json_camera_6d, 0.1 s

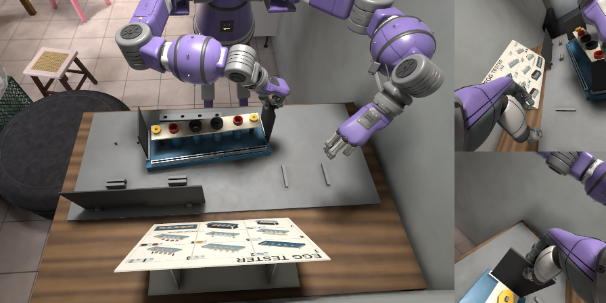R 136 -143 786, 4 52 85, 97 -23 10, 0, tips 15 37 124, 23 53 125, 7 51 125, -10 43 56. L 293 -15 658, -1 50 87, 81 -50 29, 47, tips 15 -16 124, 24 -78 126, 6 -78 126, -10 -40 66. Base. Camera 797, 1 -49 -87
{"right": {"position": [0.136, -0.143, 0.786], "rotation": [-0.248, -0.821, 0.515, 0.968, -0.230, 0.099], "gripper": 0.000, "thumb": [0.015, 0.037, 0.124], "index": [0.023, 0.053, 0.125], "middle": [0.007, 0.051, 0.125], "ring": [-0.010, 0.043, 0.056]}, "left": {"position": [0.293, -0.015, 0.658], "rotation": [-0.584, -0.707, 0.400, 0.812, -0.504, 0.294], "gripper": 0.047, "thumb": [0.015, -0.016, 0.124], "index": [0.024, -0.078, 0.126], "middle": [0.006, -0.078, 0.126], "ring": [-0.010, -0.040, 0.066]}, "base": [0.000, 0.000, 0.000]}

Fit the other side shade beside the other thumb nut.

{"right": {"position": [0.136, -0.137, 0.787], "rotation": [-0.248, -0.838, 0.486, 0.968, -0.233, 0.091], "gripper": 0.000, "thumb": [0.015, 0.048, 0.121], "index": [0.022, 0.048, 0.124], "middle": [0.005, 0.044, 0.122], "ring": [-0.010, 0.043, 0.056]}, "left": {"position": [0.293, -0.015, 0.658], "rotation": [-0.584, -0.707, 0.400, 0.812, -0.504, 0.294], "gripper": 0.047, "thumb": [0.015, -0.017, 0.124], "index": [0.024, -0.077, 0.126], "middle": [0.006, -0.078, 0.126], "ring": [-0.010, -0.040, 0.066]}, "base": [0.000, 0.000, 0.000]}
